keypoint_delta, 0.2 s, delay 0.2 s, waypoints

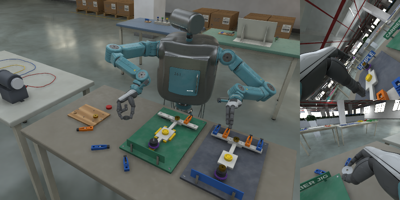R -102 620 887, 12 71 -69, -99 0 -17, 16, tips 15 26 124, 15 69 125, 6 45 63. L 383 617 832, -13 71 -69, 39 68 62, 96, tips 15 12 123, 21 -106 124, 4 -106 125. Base. Camera 748, 1 51 86, 100 -2 0

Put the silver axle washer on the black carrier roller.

R586510436513500509543500507t501509498i501491498m500500500 L500500500500501500500501500i500500500m500500500 B500500500
